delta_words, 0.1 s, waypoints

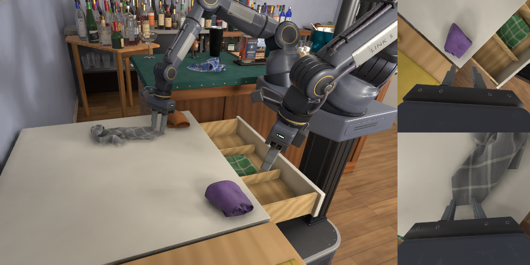R -142 496 913, -13 98 -16, -78 0 62, 38. L 187 360 511, -18 98 11, 52 0 86, 37. Base. Camera 1301, 2 49 87, 100 -4 0

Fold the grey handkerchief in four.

R down 10 L right 0 cw 1 B500500500
